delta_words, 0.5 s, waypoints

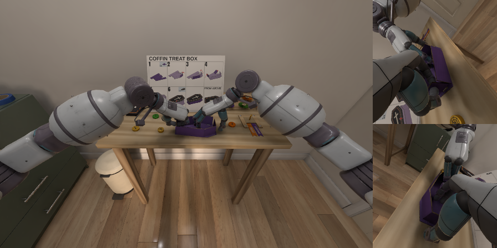R 112 424 481, -3 100 2, -100 -3 5, 82, tips 21 7 153, 30 107 154, 6 111 154. L -40 412 492, 0 90 43, -100 2 -4, 0, tips 25 -43 133, 29 -61 134, 9 -56 78. Base. Head 0 40. Camera 444, 0 64 77, 100 0 0

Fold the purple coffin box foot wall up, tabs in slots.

R right 3 down 21 away 1 tipnear 1 tipright 2 close 1t502499501i499497501m500498502 L down 16 near 2 tipnear 1 tipleft 1t503486494i503514490m500500500 B500500500 E499500
